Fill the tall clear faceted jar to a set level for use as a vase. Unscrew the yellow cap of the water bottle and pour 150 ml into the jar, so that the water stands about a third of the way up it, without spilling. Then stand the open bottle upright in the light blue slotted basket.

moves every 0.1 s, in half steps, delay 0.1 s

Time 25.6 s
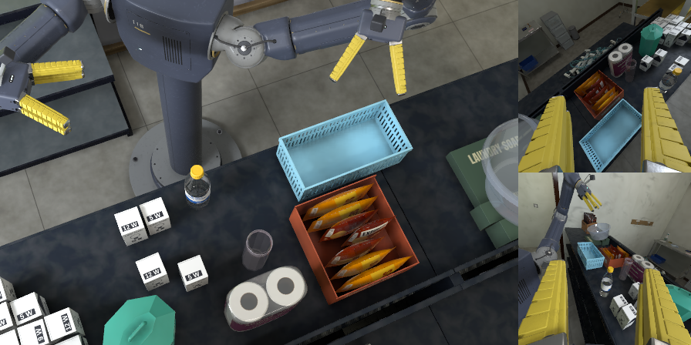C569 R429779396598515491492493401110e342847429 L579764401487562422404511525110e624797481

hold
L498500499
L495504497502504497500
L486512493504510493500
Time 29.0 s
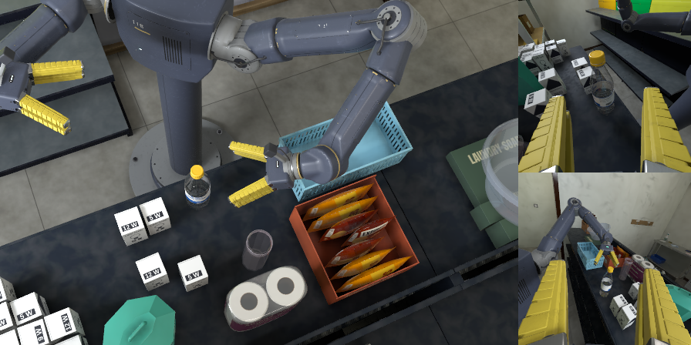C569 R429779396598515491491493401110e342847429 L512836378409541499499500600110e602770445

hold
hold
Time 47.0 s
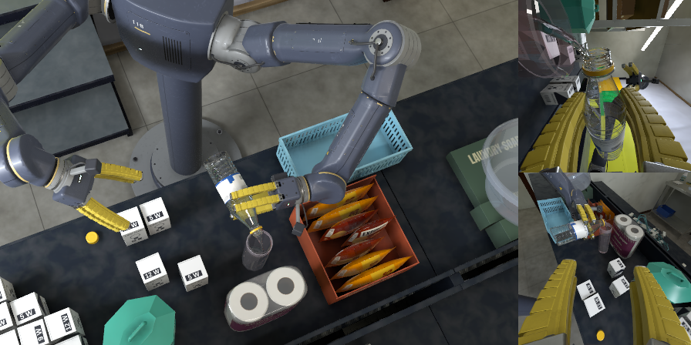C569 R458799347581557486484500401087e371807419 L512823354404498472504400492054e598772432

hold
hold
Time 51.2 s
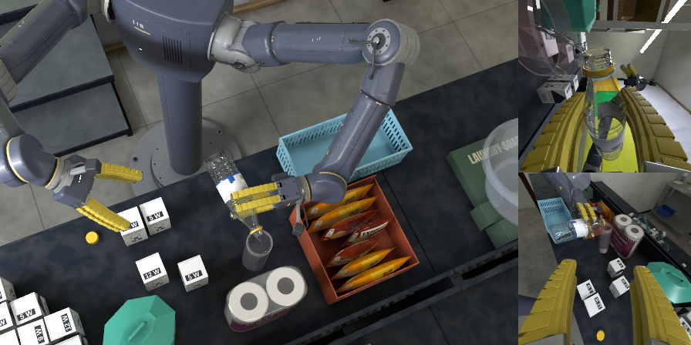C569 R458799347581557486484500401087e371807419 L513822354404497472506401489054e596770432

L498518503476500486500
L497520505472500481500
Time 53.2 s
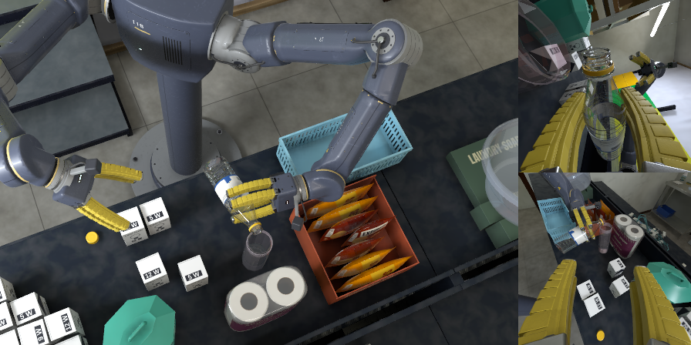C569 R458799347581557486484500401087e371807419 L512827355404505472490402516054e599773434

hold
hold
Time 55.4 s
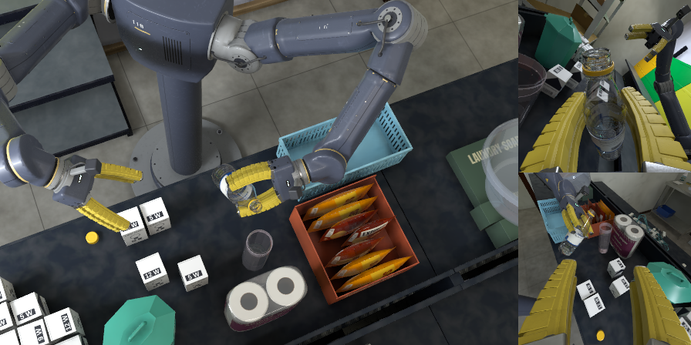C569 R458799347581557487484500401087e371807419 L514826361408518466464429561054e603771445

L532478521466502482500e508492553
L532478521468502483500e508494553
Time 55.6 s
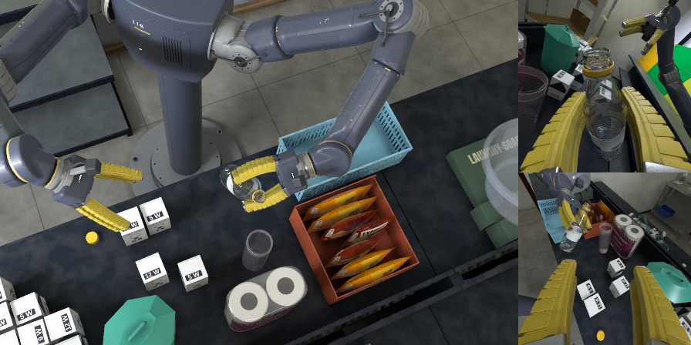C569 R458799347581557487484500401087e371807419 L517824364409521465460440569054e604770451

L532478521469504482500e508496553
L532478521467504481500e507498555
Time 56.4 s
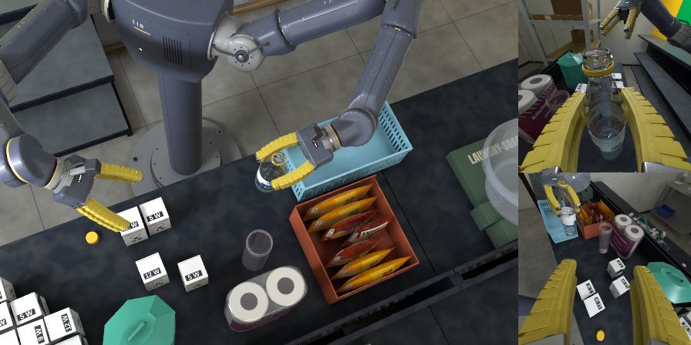C569 R458799347581557486484500401087e370807419 L532815374413525457454491588054e609772475

L571494552490506493500e522542575
L583500560497506498500e526554577
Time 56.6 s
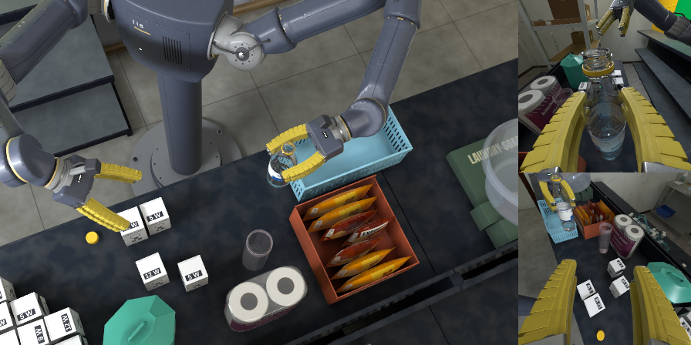C569 R458799347581557486484500401087e371807419 L539813379414526457455498589054e611775483

L587502565500508500500e520552575
L586504566500508500500e519556570
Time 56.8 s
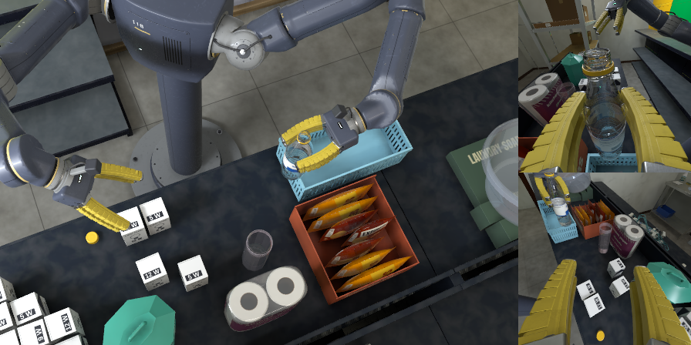C569 R458799347581557486484500401087e371807419 L548814386413525458457499590054e614781492

L580510560501506498500e513552559
L571520552503506499500e508540546
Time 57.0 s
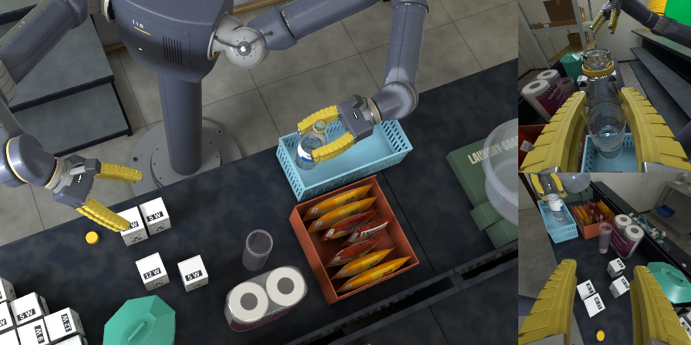C569 R458799347581557486484500401087e370807419 L558814393412525460459499591054e616787500

L554538538503506499500e507530529
L536554526e509528516
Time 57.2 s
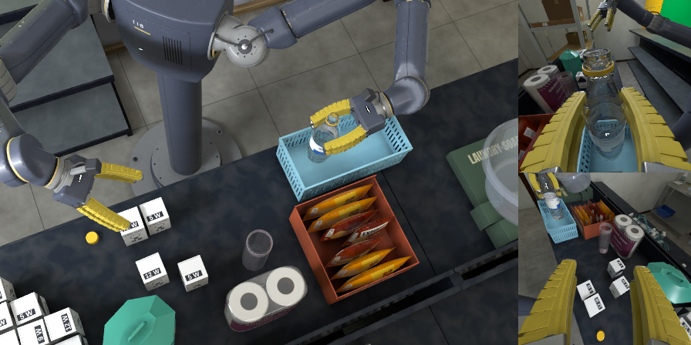C569 R458799347581557486484500401087e371807419 L565817398411525462460499592054e616792505

L518564512e511526505
L507562504e512522496
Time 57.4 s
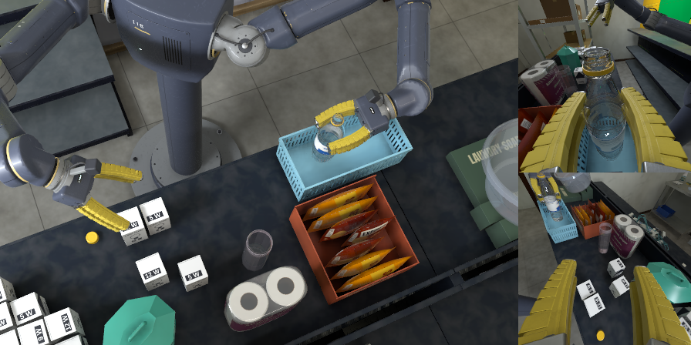C569 R458799347581557486484500401087e370807419 L568823400411525463461498592054e618795507

L500548500e509516494
L498536499e506510494
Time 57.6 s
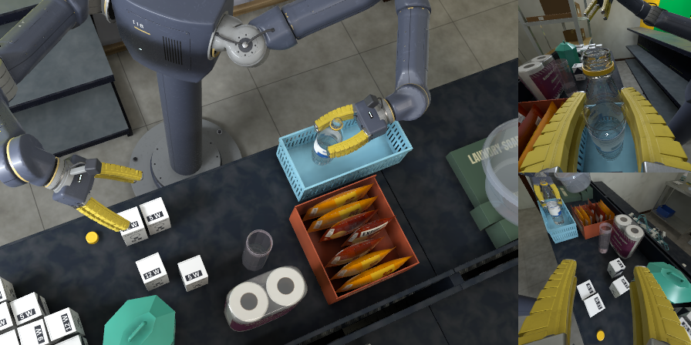C569 R458799347581557486484500401087e371807419 L568830400411525463462498592054e619798507

L499538502e506512494
L500548500e509516494
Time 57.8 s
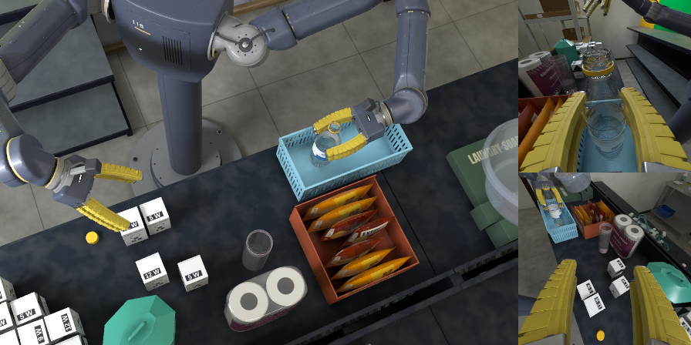C569 R458799347581557486484500401087e371807419 L568834400411526463462498592054e620800507

L500550500e510518492
L500546500e508516491
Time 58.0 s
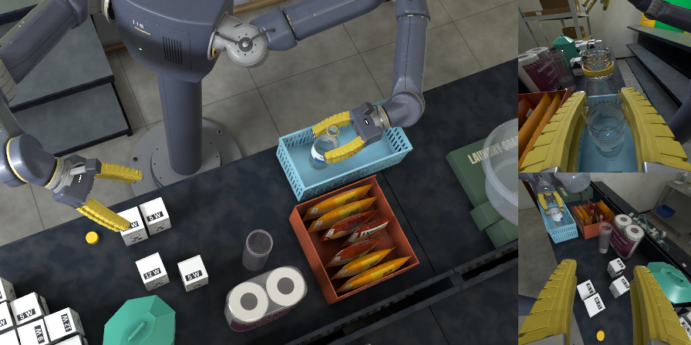C569 R458799347581557486484500401087e371807419 L568839400411526463461498592054e621802506

L500534500e506512494
L500524500e503508495
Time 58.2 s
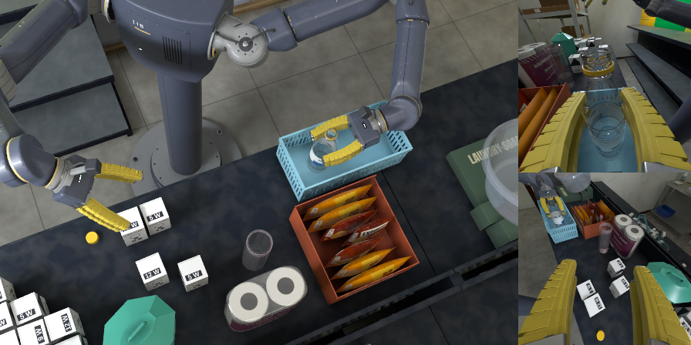C569 R458799347581557486484500401087e371807419 L568844400411526463462498592054e622804505

L500516500e502502497
L500510500498500499524e501502498
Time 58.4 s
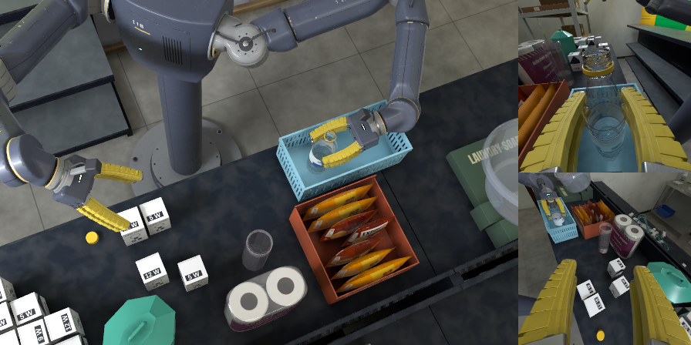C569 R458799347581557486484500401087e371807419 L568846400411526463462498592054e623805505

hold
hold
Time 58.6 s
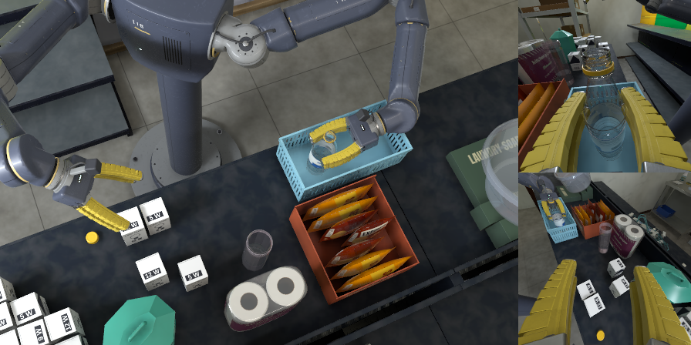C569 R458799347581557486484500401087e371807419 L568847400411526463462499592054e623805505

hold
hold
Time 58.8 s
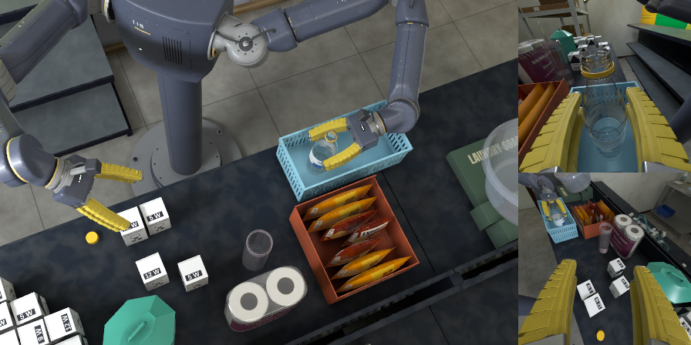C569 R458799347581557486484500401087e371807419 L568847400411526463462499592076e623805505

hold
hold
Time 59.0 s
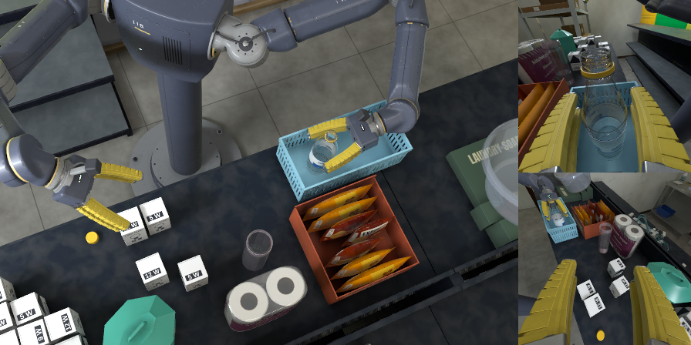C569 R458799347581557486484500401087e371807419 L568847400411526463462499592082e623805504

hold
L505494503
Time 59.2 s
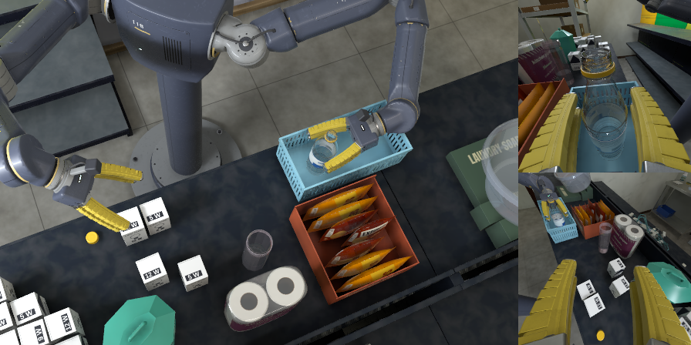C569 R458799347581557486484500401087e371807419 L568847400411526463462499592082e623805504

L511486505500500500505
L521472509
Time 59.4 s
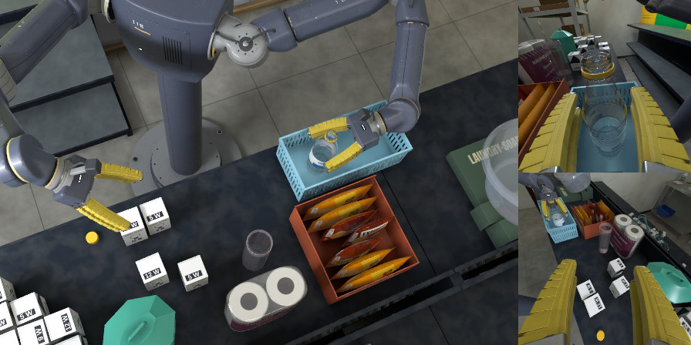C569 R458799347581557486484500401087e371807419 L569846401411526463461499592082e623805505

L528460512501502498509
L534450513503504492500
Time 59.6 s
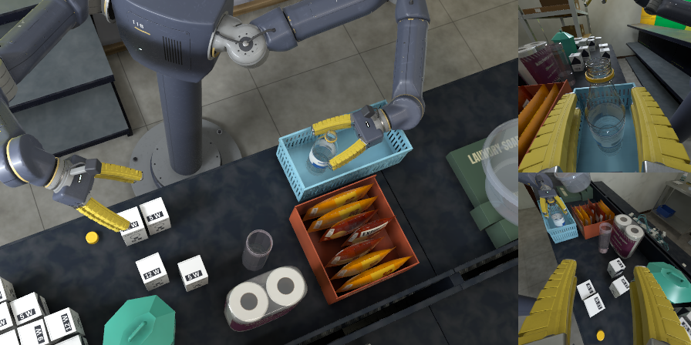C569 R458799347581557487484500401087e371807419 L571842402411526463462499592088e622804506

L536444514504508486503
L539440517506512480500e480448494
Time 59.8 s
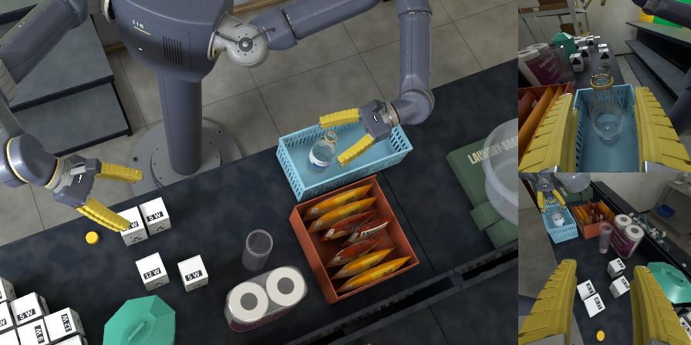C569 R458799347581557487484500401087e371807419 L575837403411530465463499593094e620801508

L541436518507516476503
L537440517508518474500e492474483
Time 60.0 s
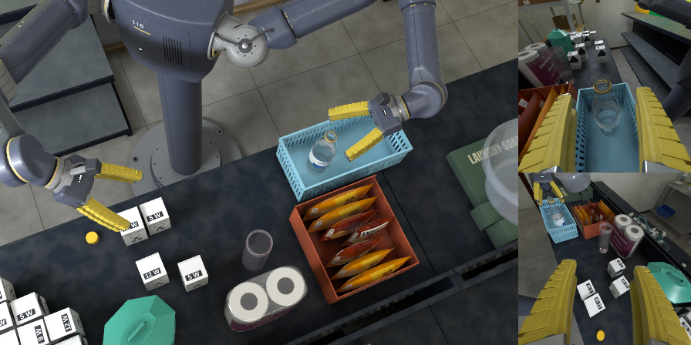C569 R458799347581557486484500401087e371807419 L580830405413538470468500595097e618796507

L533444515507516476500e507500483
L527458510505512482500e510510485
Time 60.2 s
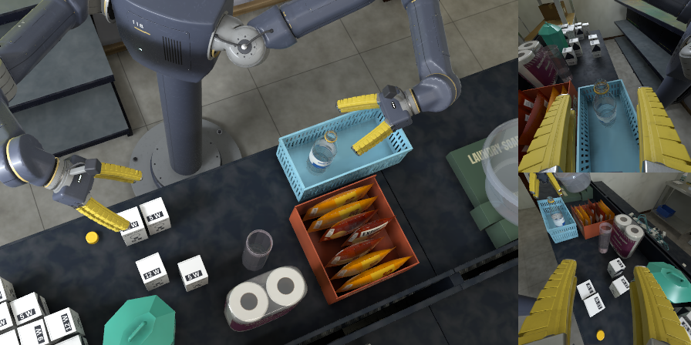C569 R458799347581557486484500401087e371807419 L583824407415548477474500596098e616792506

L517474507503508488500e509508487
L508488503
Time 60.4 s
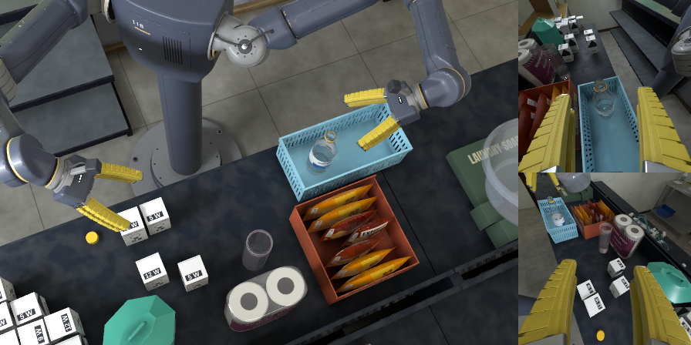C569 R458799347581557486484500401087e371807419 L586819408418553481477500597098e617793504

hold
hold
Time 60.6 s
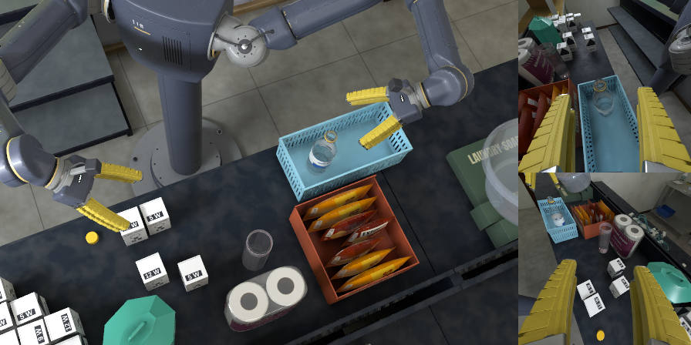C569 R458799347581557486484500401087e371807419 L587819408418555482478500598098e618793504

hold
hold
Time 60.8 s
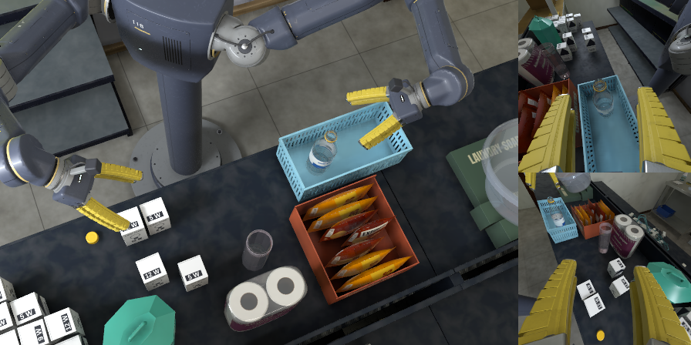C569 R458799347581557486484500401087e371807419 L587819409418554482478500598098e618793504

hold
hold
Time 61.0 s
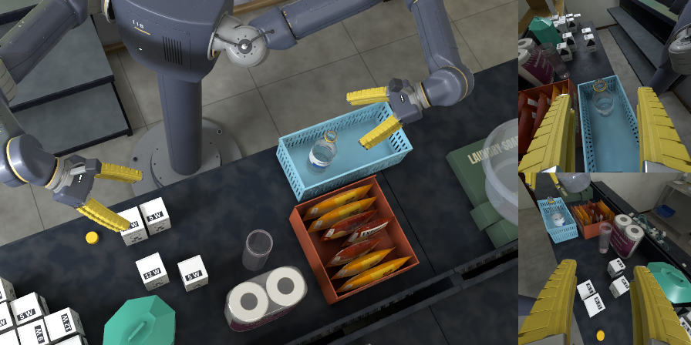C569 R458799347581557486484500401087e371807419 L587819409418554482478500598098e618794503

hold
hold
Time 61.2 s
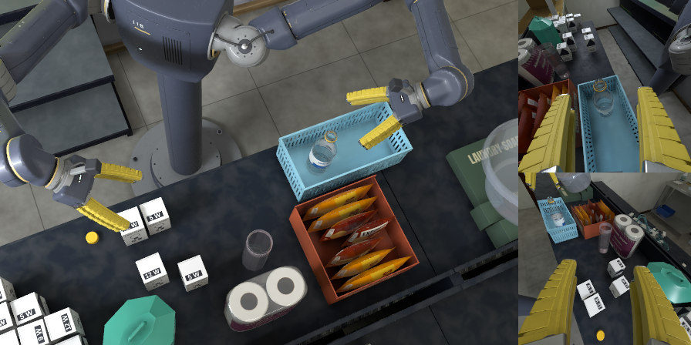C569 R458799347581557486484500401087e371807419 L587819409418554482478500598098e618794503

hold
hold
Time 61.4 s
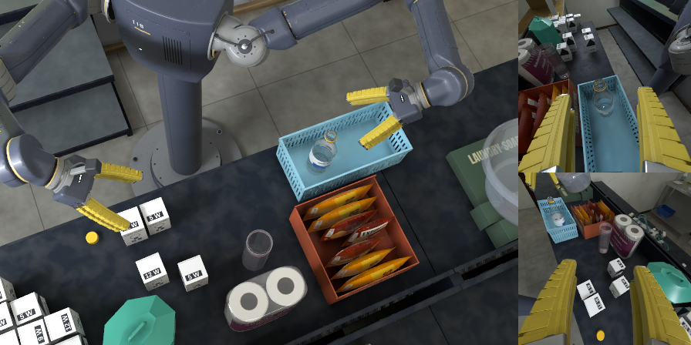C569 R458799347581557486484500401087e371807419 L587819409418554482478500598098e618794503

hold
hold
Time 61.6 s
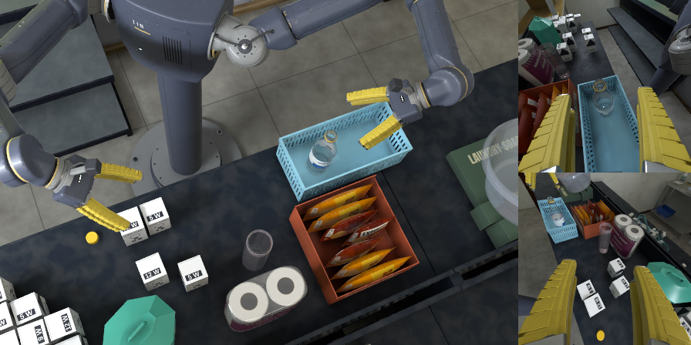C569 R458799347581557486484500401087e371807419 L587819409418554482478500598098e618794503

hold
hold
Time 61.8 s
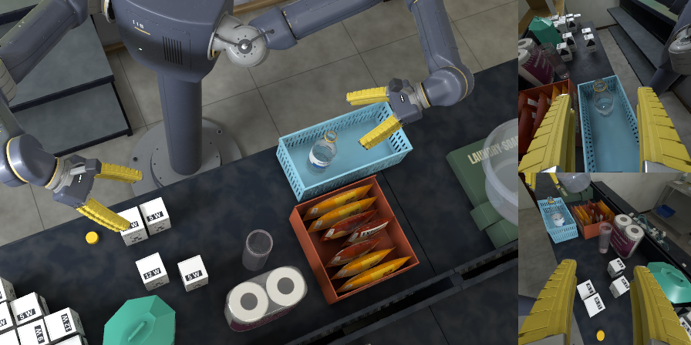C569 R458799347581557486484500401087e371807419 L587819409418554482478500598098e618794503

hold
hold
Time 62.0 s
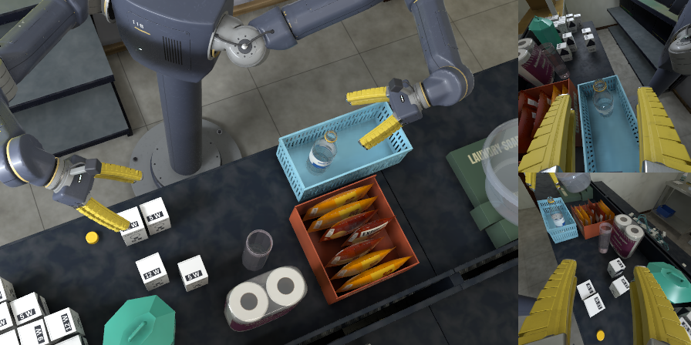C569 R458799347581557486484500401087e371807419 L587819409418554482478500598098e618794503

done
